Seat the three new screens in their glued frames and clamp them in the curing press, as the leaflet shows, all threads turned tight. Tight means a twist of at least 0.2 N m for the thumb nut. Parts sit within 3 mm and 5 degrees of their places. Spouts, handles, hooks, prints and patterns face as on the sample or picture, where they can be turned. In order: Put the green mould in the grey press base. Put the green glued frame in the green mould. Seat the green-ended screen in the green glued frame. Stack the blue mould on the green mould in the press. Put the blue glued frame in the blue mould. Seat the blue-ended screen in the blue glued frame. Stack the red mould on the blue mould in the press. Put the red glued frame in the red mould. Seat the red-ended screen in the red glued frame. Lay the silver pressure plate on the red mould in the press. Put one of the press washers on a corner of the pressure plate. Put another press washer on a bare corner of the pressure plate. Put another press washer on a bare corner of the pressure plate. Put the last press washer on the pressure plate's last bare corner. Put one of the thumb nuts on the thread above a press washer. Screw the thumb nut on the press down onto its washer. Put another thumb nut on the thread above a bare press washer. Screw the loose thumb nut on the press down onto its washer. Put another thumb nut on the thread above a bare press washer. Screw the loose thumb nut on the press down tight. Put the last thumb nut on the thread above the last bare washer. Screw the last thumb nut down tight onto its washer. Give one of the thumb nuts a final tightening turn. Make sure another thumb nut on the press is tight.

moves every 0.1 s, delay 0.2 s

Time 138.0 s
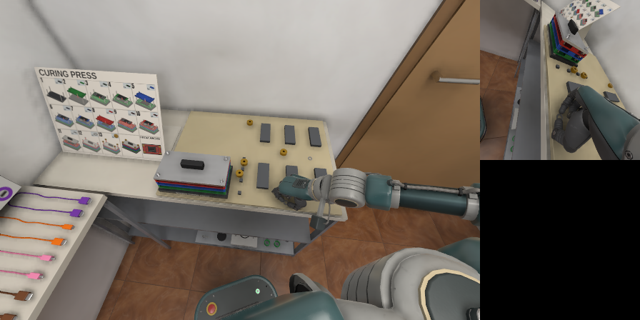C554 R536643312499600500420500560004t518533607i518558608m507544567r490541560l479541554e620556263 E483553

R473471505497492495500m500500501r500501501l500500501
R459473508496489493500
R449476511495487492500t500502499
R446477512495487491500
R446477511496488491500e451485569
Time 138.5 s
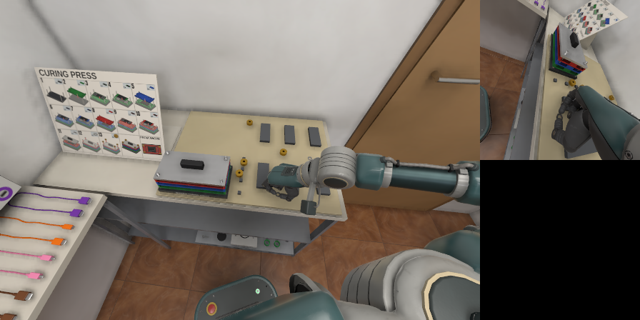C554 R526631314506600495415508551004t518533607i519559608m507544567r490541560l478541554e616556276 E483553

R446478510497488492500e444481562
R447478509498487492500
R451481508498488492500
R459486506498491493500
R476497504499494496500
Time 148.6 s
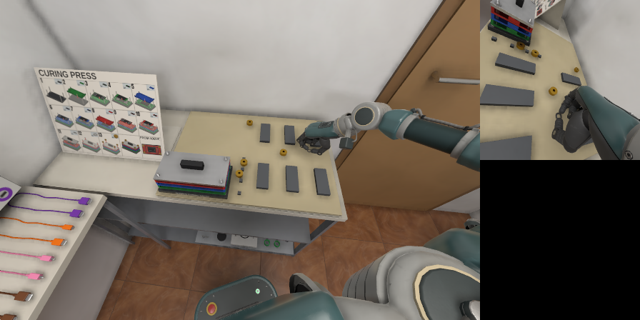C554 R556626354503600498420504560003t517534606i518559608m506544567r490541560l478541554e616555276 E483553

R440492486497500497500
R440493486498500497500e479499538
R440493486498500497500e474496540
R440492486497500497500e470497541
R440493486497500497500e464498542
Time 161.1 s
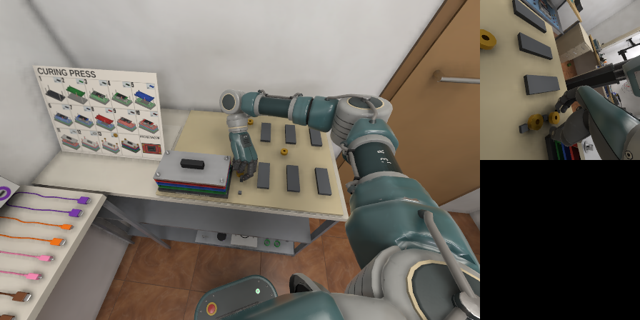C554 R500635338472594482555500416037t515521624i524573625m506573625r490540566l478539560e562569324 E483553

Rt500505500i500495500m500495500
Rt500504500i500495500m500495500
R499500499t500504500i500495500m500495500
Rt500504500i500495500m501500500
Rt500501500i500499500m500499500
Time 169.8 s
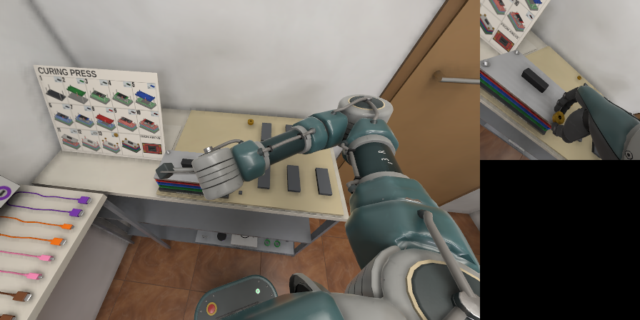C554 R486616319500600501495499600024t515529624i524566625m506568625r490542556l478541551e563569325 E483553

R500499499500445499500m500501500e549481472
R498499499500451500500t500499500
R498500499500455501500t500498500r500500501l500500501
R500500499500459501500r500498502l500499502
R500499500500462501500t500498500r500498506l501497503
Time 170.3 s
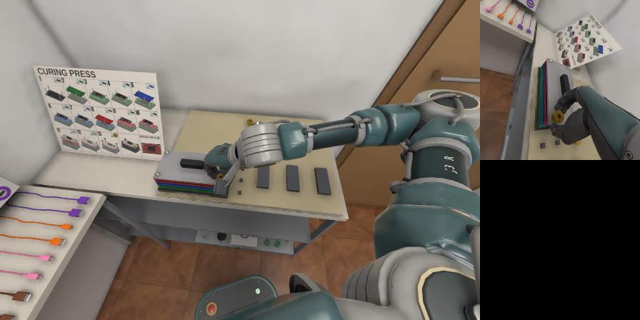C554 R486616320501600501414500552027t515527624i524569625m506569625r490542556l478541551e588559313 E483553

R499499500499463501500l501498505
R498499500499462500500l500500503
R499499500500461500500i500501500r500500502l500500503e487510509
R499499500501460500500r500500502e483518511
R500500499500453500500r500500502
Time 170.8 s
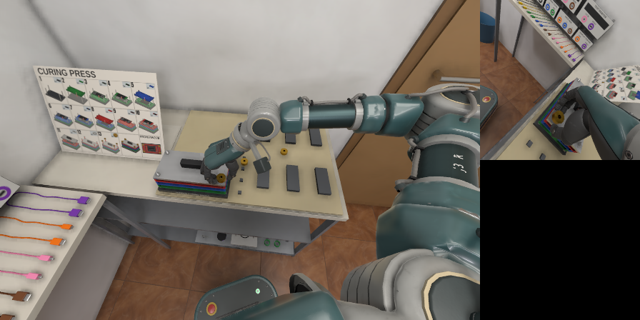C554 R486616320500600500402500482029t515525624i524569625m506569625r490540562l478540556e589556312 E483553

R499500499500445499500i500499500m500498500r500500503l501500503
R498500500500442499500t500503500i500496500m500495500
R498500500500441499500e450502522
R499500499501441499500i500496500m500496500
R500499499501446499500t500503501i500497501m500501500
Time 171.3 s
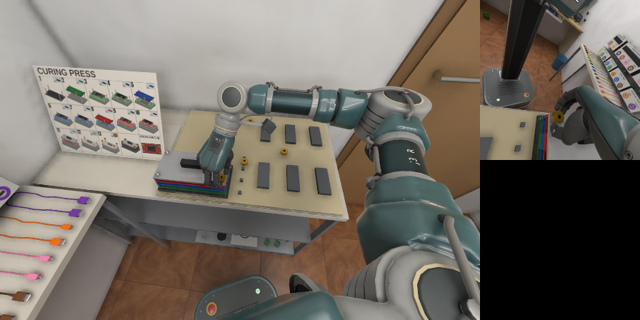C554 R486616320500600500468500405024t515527624i524567625m506566625r490540566l479539560e567563324 E483553

R500500499500485499500i500501500e486500504
R500500499500531500500t500503499i499499499m500497499l500500499
R502500499501554501500t500508497i499495498m500494498r500500497l500500497e546500485
R502500498500559501500t501511496i499493498m500492497
R500499499500560501500t502513496i499493498m500491497r500500497l501500497e549494477
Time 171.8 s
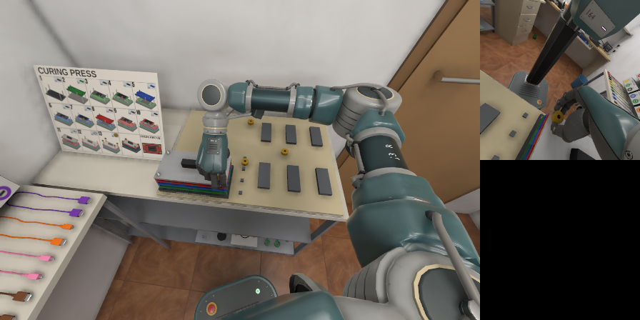C554 R487616320500600500479500402022t515529624i524566625m506566625r490540566l479539559e563563325 E483553

R499499499500559501500t502513496m500490496r500500497l501501497
R499499499500553501500
R499499499500546501500r500500497l500500498
R499499499500542501500r500500497l500500498
R499499499501541501500l500500498
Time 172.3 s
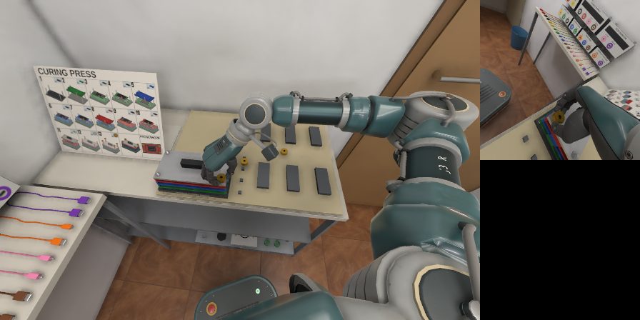C554 R486617320500600500403500475020t515531623i524564625m506566625r491540561l479540555e588560313 E483553

R499499499501540501500t501510497i499495499m499491497r499501497l500501498
R499499499500540501500t501512497i499494499m499490497
R499499499500542500500t500510497m499491497l500501499
R499498499500543500500t500509498i499495499m500492497r500501499l500501499
R499499499500546501500
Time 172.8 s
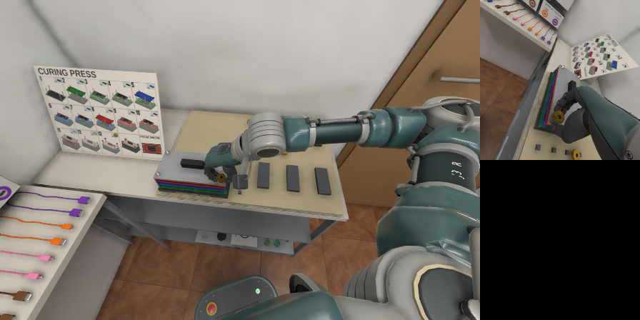C554 R486617320500600500412500548020t516531623i524564625m506565625r490541557l479541552e590562311 E483553

R499499499500552501500t500510497i499494498m500491496r500502499
R499499499500557500500t500507498i499496499m500495498r500501500e443519528
R499499499500558500500t500501500i500499500m500499500r500499500
R500499499501550499500t500499500i500501500m500501500e442513518
R500499499501529499500t500499500i500502500m500502500
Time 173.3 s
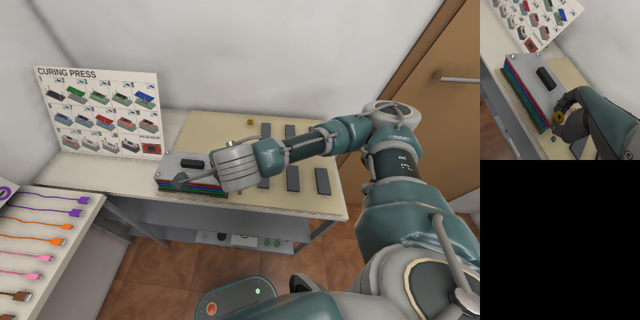C554 R486617319499600500480500598021t516529624i524564625m506565625r490542556l478542551e573570320 E483553

Rt501499500i500503500m500502500
Rt501498500i500503500m500503500
R500500499
R499500499500493499500e507487501
R499500498500473499500t499499500i500501500r500499504l500499501e529472497
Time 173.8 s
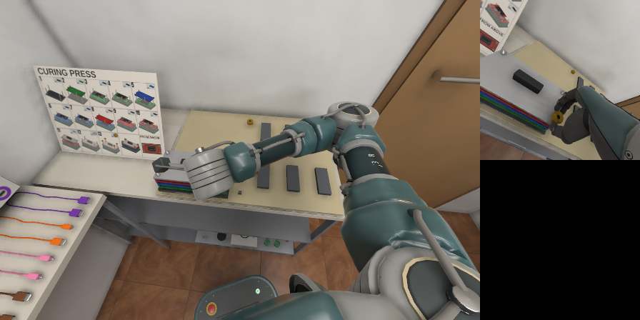C554 R486616320500600502516499599027t516527624i524568625m506569626r490541556l478542551e558574325 E483553

R500500498499455499500t499499500i500501500l501498505
R502499498499445499500r500499507l500499504
R501499499500443500500t499499500l500499503
R500499499501447501500r500501503l500500502
R500499499500452501500r500500502
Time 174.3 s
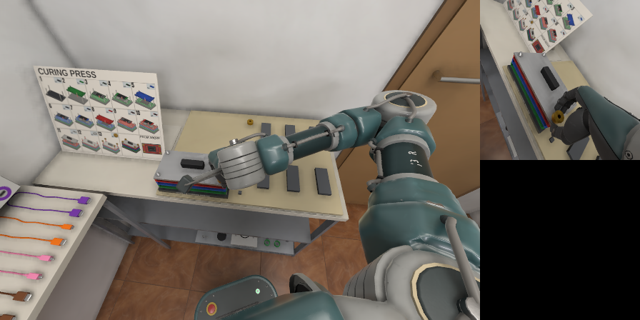C554 R486617320501600500450501587029t516525624i524569625m506570626r490540562l478540555e575564320 E483553

R500499500500456500500t500499500r500500502l500500502
R499499500500459501500
R499499500500461501500l500500502
R499499500500462501500
R499500500500462500500
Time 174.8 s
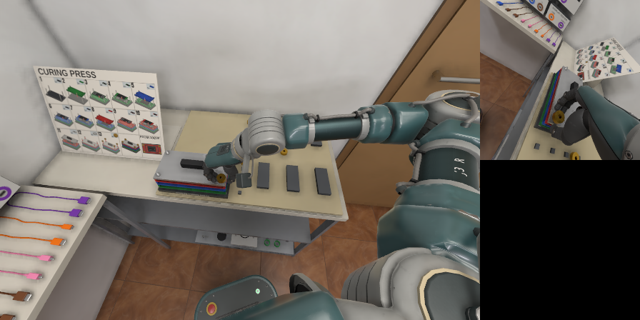C554 R486617320500600500402500520030t515524624i524569625m506570626r490540566l478540558e591558311 E483553

R499500500500461500500e488512509
R500499499500458500500l501499501e481518512
R500500499500450500500
R499500499501444500500t500503500i500496500m500495499
R498500499501441499500t500504500i500495500
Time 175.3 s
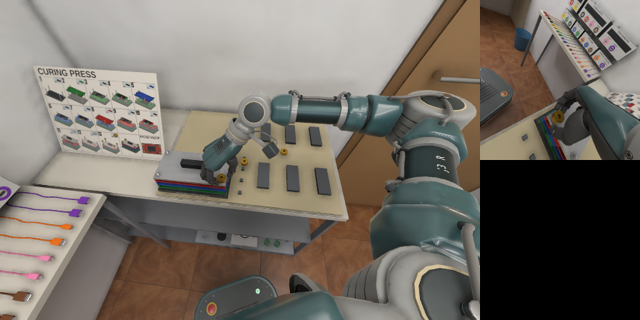C554 R487617320500600500415500448030t515524624i524569625m506570626r490540566l479539560e585561315 E483553

R498500499500441499500i500495500m500495500e448501522
R499499499500441499500t500503500m500501500
R500499500501455499500t500501500i499499500m501500500
R500500500501499499500t500507499i499496499m500497499r500501499l500501498e497498501
R501500499501540499500t501513497i499493498m500493498r500500497l500500497e534499490
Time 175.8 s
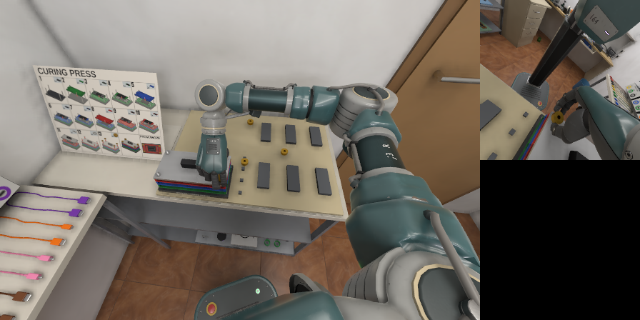C554 R486616320499600499505499400023t516527624i524565626m506566625r490540566l479539560e561564326 E483553

R502500499501557500500t501514496i499491497l501500497
R501500499500559501500t502513496m500493498r500500497l501500497e550498479
R500500499500560501500t504512496m500493497r500500497
R500500498500558501500t504511497i498493498r500500497l500500498
R500499498500551501500r500500497l500500498
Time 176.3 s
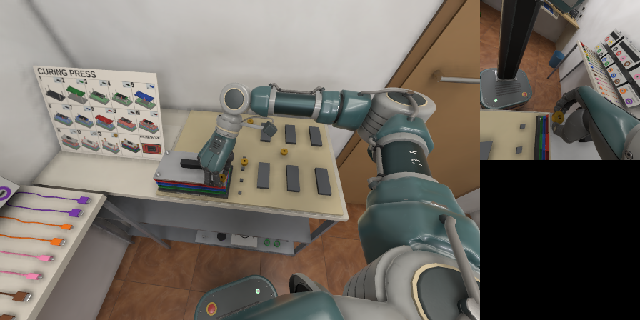C554 R486617320500600500434500424019t513531624i524564625m507565625r490540562l479539556e574563321 E483553

R500499498500545501500t503512497r500500497l500500498
R499499498500543501500e518491487
R499499498500541501500t503512496r499501498l500501498e511497491
R499499498500540500500
R499499498500540500500
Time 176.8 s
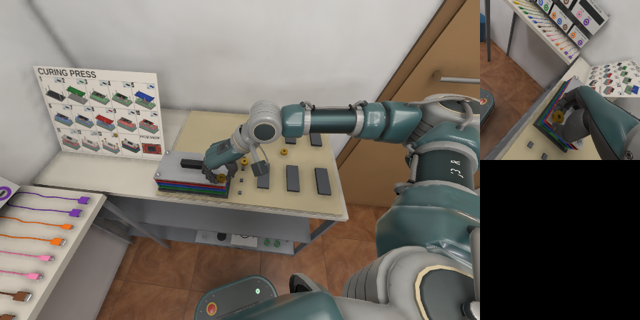C554 R486617320500600500400500504020t515530624i524564625m507565625r491540558l479539553e590560311 E483553

R499499498501542500500i499491497r500501499l500501499
R499499498501544501500
R499499498501548501500
R499499498500554500500t502511497i498493498r500501499
R498499499500555500500t501505499i499497499m500497499
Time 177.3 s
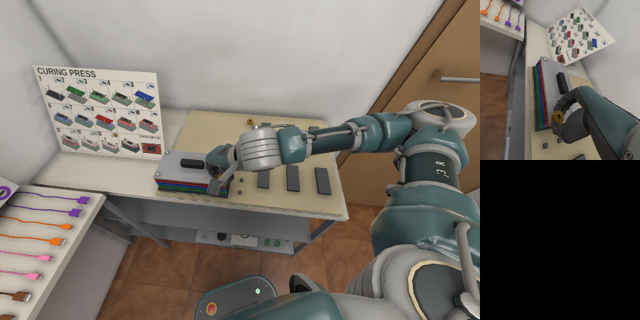C554 R486617320499600500432499574019t515530623i524564625m507565625r490541557l478541551e587564313 E483553

R498499499500552500500t499500500i500501500m500501500r500499500e441518521
R498498498501534499500t500499500r500499501e458493517
R499499498501494498500t501499500i500502500m500502500e502472505
R501500499500461498500t501498500i500502500m500502500
R502500498500446499500i500502500
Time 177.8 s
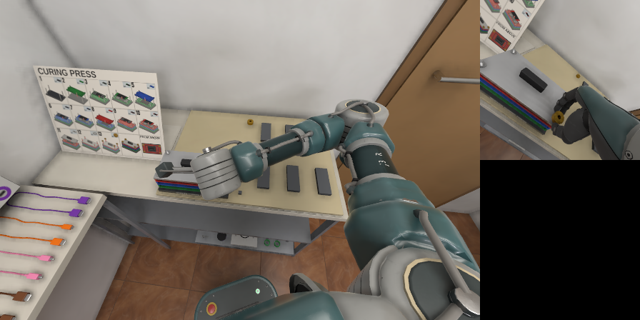C554 R486617319500600501503499600023t514528624i524565625m507567625r490541557l478541551e562572324 E483553

R501499498500443500500
R500499499500447500500
R499499499500452500500
R499499499500456500500
R499499500500459501500
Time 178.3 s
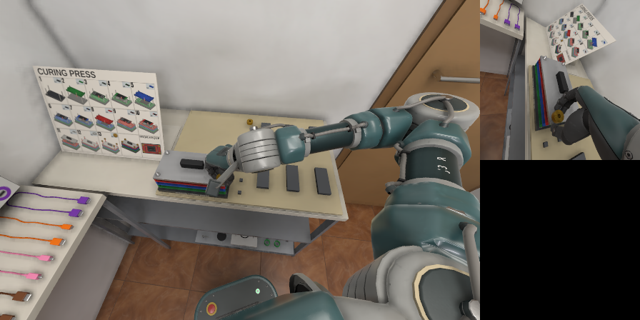C554 R486617320501600500421501561027t515527624i524568625m507569625r490541557l478541551e586561314 E483553

R499499500500462501500
R499499500500463501500
R499500499500462500500t500499500i500501500r500500503l500499504
R499500499501461500500t500498500r500499504l500499503e487512509
R500500499500458500500i500502500m500501500r500500507l501498506
